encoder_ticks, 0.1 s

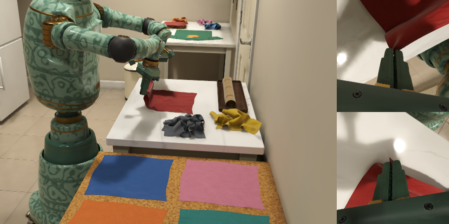R joints 97 32 -99 112 128 -100 67, 384 -105 906, -22 1 -97, -66 73 16, 2. L joints 82 35 -80 113 132 -123 73, 390 131 914, -22 1 -98, -71 -68 15, 2. Torso joints 294. Base. Camera 629 -1650 1461, -8 92 -38, 100 9 2
3146,2412,921,3323,3502,911,2807,2,2977,2451,1138,3333,3545,651,2876,2,294,0,0,2048

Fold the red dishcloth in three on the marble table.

3145,2396,922,3241,3570,881,2756,0,2986,2417,1140,3239,3601,612,2840,4,294,0,0,2048
